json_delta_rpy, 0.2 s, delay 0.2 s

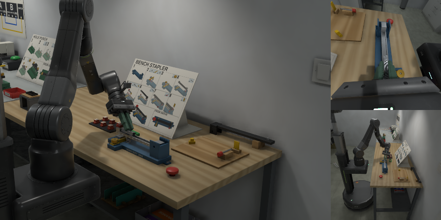R 421 35 80, -16 -71 -69, -97 0 22, 12. Base. Camera -596 -1212 668, 67 68 -30, 72 -70 2

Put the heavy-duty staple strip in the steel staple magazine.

{"arm": {"position": {"x": 1.3, "y": 0.0, "z": -0.6}, "rotation": {"roll": 0.1, "pitch": -0.5, "yaw": -0.5}, "grip": 0.07}}
